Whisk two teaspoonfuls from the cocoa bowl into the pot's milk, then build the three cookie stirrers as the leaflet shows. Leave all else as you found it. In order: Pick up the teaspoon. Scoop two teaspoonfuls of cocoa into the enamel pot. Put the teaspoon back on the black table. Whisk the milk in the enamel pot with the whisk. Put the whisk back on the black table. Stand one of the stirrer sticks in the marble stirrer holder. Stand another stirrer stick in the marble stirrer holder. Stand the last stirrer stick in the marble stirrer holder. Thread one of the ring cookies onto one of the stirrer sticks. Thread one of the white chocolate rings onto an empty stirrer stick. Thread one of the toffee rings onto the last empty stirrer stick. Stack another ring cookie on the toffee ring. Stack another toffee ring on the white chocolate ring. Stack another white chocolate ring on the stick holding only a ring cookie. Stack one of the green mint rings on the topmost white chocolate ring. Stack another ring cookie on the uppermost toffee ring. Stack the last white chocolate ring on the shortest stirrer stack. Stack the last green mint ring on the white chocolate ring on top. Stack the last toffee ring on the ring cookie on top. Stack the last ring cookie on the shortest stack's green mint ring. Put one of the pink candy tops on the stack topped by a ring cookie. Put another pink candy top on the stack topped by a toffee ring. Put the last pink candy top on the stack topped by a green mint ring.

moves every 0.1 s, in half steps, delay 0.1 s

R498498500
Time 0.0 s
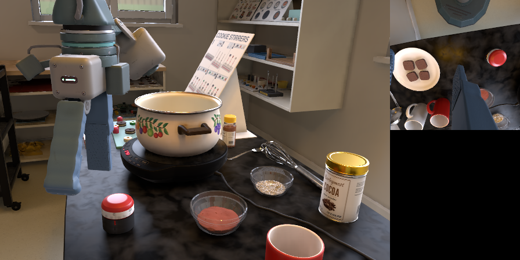C519 R464552355499600500511500599090e419404354

R512496501502498500500
R536494506506496499460
R565494509512494499460
R589494513516494498462
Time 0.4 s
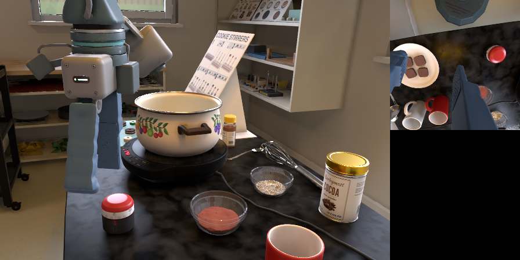C519 R471552356500600504509496600051e422405353

R605496515520492498500
R611500517520490498500
R611504517522490498500
R611508517522490498500
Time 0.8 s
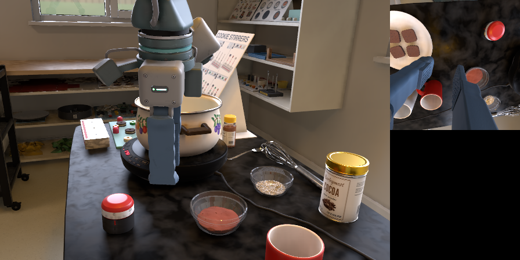C519 R490552359499599516503484599038e430411351

R611512515520490498500
R611514517520490498500
R611516517520492498500
R609518515522492498500
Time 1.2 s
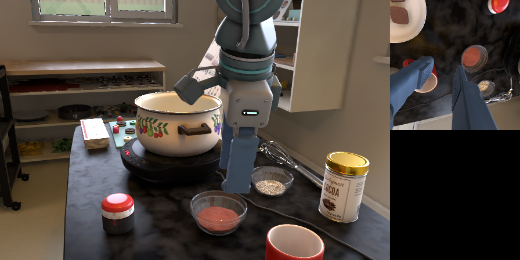C519 R513555362498595530496470595038e444425348

R605520515520492500500
R601522514520492500500
R583518514516492500500
R559514510512494499500
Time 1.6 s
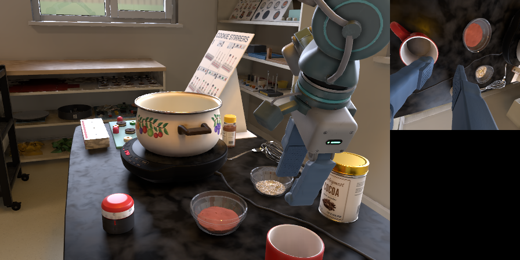C519 R537560365494590544490456589038e460450345

R534506505506498499500
hold
R502496500
hold
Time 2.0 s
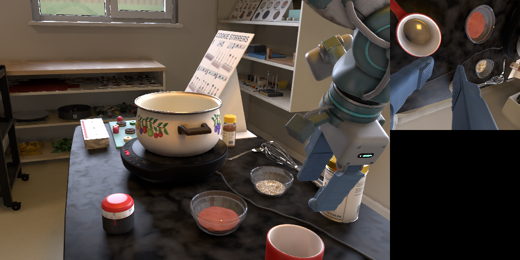C519 R541561366494588546489453588038e463456344

R498498500
B502504505
B505513517
B510525533
